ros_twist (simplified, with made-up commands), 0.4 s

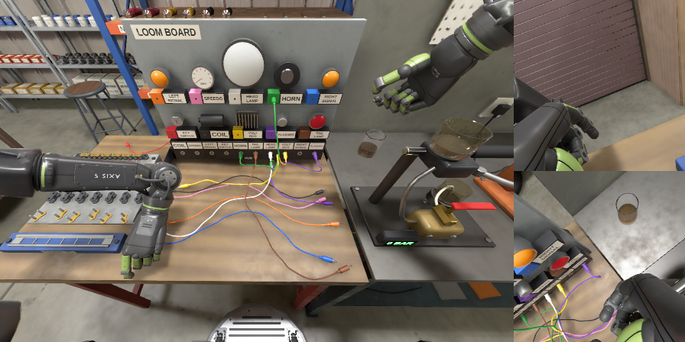R 475 -237 348, 8 81 -58, 45 -55 -71, 11, tips 18 28 106, 17 65 108, 6 44 74, -10 40 66, -21 39 60. L 264 297 33, -18 33 -93, 98 3 -18, 45, tips 14 -6 122, 15 -89 122, 6 -43 75, -10 -40 66, -22 -39 60. Base. Head 0 47. Camera 102 -1 531, 68 0 -73, 0 -100 0

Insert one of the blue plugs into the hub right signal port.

right_twist: {linear: {x: 0.000, y: 0.000, z: 0.000}, angular: {x: 0.00, y: 0.00, z: 0.00}}
right_gripper: {position: 0.011}
right_thumb: {thumb_x: 0.000, thumb_y: 0.000, thumb_z: 0.000}
right_index: {index_x: 0.000, index_y: 0.000, index_z: 0.000}
right_middle: {middle_x: 0.000, middle_y: 0.000, middle_z: 0.000}
right_ring: {ring_x: 0.000, ring_y: 0.000, ring_z: 0.000}
right_little: {little_x: 0.000, little_y: 0.000, little_z: 0.000}
left_twist: {linear: {x: 0.031, y: 0.000, z: -0.018}, angular: {x: 0.01, y: 0.00, z: 0.00}}
left_gripper: {position: 0.045}
left_thumb: {thumb_x: 0.003, thumb_y: 0.000, thumb_z: -0.003}
left_index: {index_x: 0.000, index_y: 0.000, index_z: 0.000}
left_middle: {middle_x: 0.000, middle_y: 0.000, middle_z: 0.000}
left_ring: {ring_x: 0.000, ring_y: 0.000, ring_z: 0.000}
left_little: {little_x: 0.000, little_y: 0.000, little_z: 0.000}
cmd_vel: {linear: {x: 0.000, y: 0.000}, angular: {z: 0.000}}
head: {pan: 0.00, tilt: 0.00}
